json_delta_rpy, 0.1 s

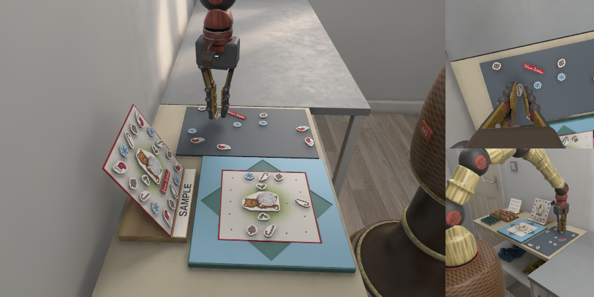R 721 1 52, 0 0 -100, -99 12 0, 14. Camera 655 709 495, 6 -78 -63, -100 -8 0

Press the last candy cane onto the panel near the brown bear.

{"arm": {"position": {"x": -4.1, "y": 22.9, "z": 2.3}, "rotation": {"roll": 0.0, "pitch": -0.3, "yaw": 5.9}, "grip": 0.07}}
